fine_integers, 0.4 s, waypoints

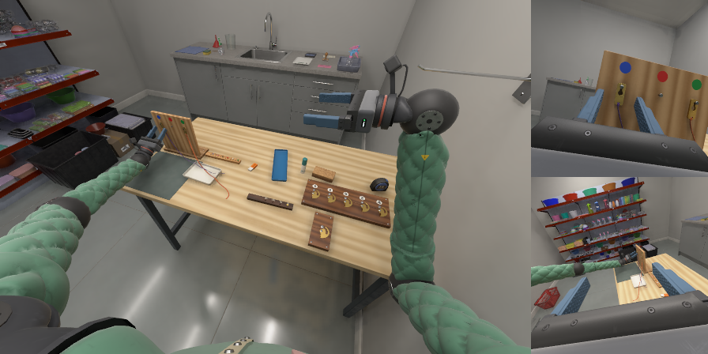R 602 -33 538, 30 94 -16, 95 -30 1, 110. L 995 732 166, 90 -18 39, -20 -98 0, 55. Camera 145 17 753, 70 11 -71, 16 -99 0
60162,-3342,53820,-15633,-11474,-13428,11000,99463,73235,16553,16447,-1635,24755,5458

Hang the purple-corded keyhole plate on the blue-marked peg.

60112,-3235,53840,-15627,-11471,-13446,11000,93357,74531,18229,17896,-1783,23829,5458
